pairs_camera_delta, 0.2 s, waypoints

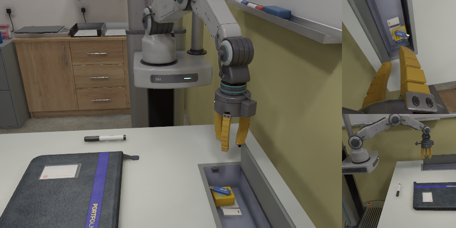R 152 77 833, 0 91 42, -100 4 -9, 38. Camera 1275, 0 -90 -43

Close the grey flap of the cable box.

position x=-27 y=+10 z=+2 rotation rx=+0.3 ry=+0.1 rz=+0.0 grip=-1
